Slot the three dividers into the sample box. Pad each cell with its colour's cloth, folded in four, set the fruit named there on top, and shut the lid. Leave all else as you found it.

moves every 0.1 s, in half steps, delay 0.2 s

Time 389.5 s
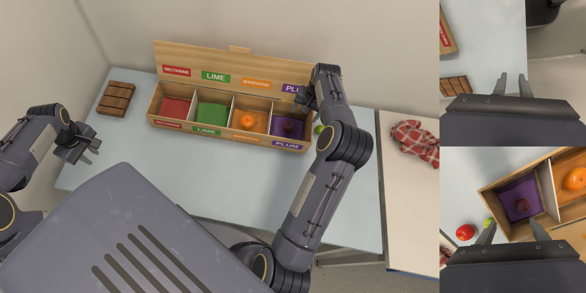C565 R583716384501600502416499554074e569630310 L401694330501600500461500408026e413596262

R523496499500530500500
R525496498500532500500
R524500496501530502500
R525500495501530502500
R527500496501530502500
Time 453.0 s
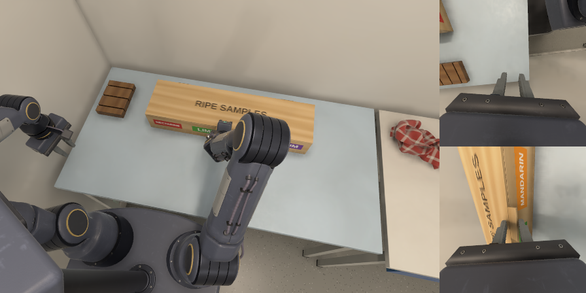C565 R508726373513573567487568428026e521614305 L381693336501600500461500408026e372597268

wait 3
R498490489501500502540 L501498497500500500540
R494482480501500502540 L501498497500500500540
R494472470500500500540 L501498497500500500540
R494464466498500501540 L501500497500500500540
R496460466492500503540 L501500497500500500540
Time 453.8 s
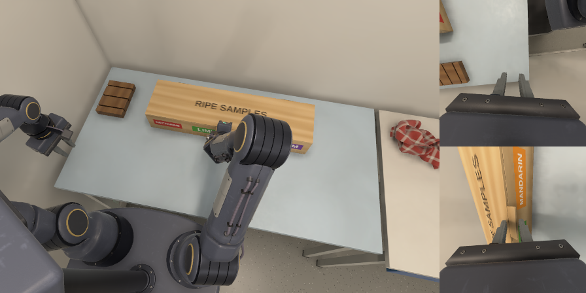C565 R507724370513573567486568428035e521611301 L381693336501600500461500408034e372597268

R499460467487500502540 L501498497500500500540
R501466473484500501539 L499498498500500500540
R504472478482500502500 L500498500500500500527
R505472482485500503500e456472460
R506470484488500503500e475480464
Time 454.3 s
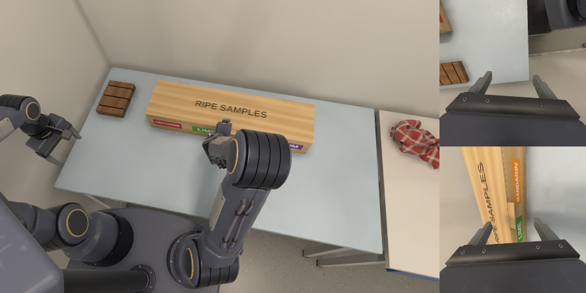C565 R507715362512579560485561422107e515601287 L381693336501600500461500408104e371597268

R504474485489500502500e505488468
R505478482488500503500e529496471
R505474479485500503500
R508464476481500503500
R508460473479500505500
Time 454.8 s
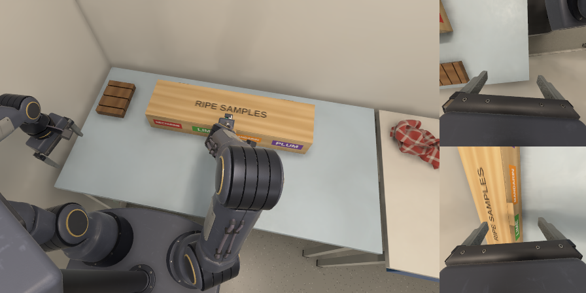C565 R508708359509586550483551415110e517598278 L381693336501600499461500408110e371597268

R508458473479500505500 L501500497
R506462474481498503500
R505472479485498503500
R505480487489500502500 L501498497
R503490493
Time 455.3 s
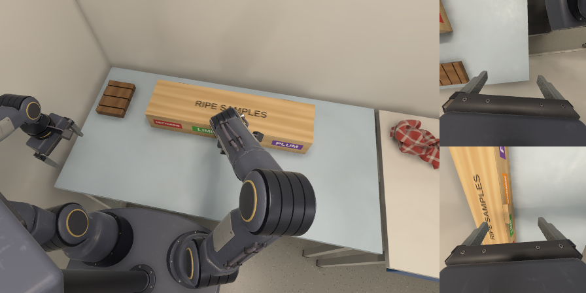C565 R510698352506594534482534408110e523598270 L381693336501600499461500408110e371597268

hold
hold
hold
hold
hold
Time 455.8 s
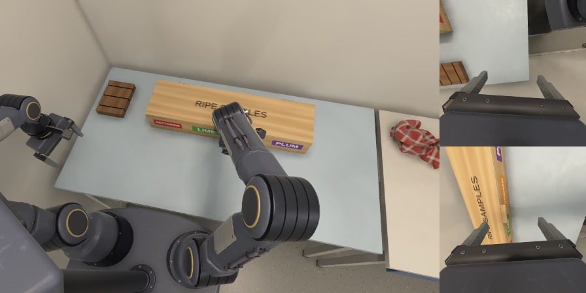C565 R511696351505595531482531407110e524598269 L381693336501600499461500408110e371597268

R499498498
hold
hold
hold
hold
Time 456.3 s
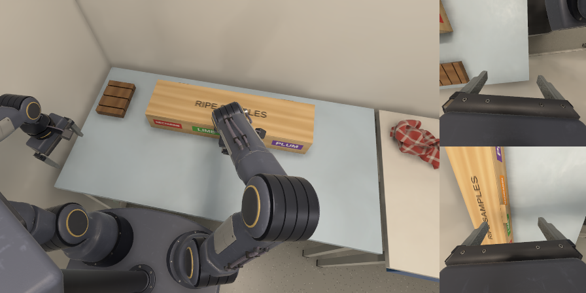C565 R511696351506595531482531407110e523598269 L381693336501600499461500408110e371597268

done
